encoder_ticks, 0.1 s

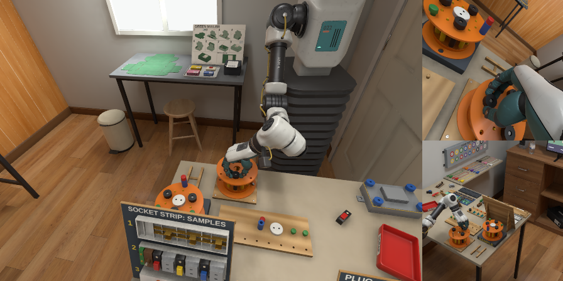R joints 32 3 76 -36 -111 90, 488 -359 110, 0 0 -100, -23 -97 0, 19, tips 15 30 124, 24 63 125, 6 64 125, -10 43 56, -22 41 51. Torso joints 387. Base. Camera 978 -398 685, -76 -6 -65, -5 100 -4
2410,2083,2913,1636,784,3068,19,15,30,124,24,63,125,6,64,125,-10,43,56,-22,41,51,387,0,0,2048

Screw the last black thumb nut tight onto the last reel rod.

2408,2081,2914,1635,787,3063,4,16,38,122,23,59,124,6,60,124,-10,43,56,-21,41,52,387,0,0,2048
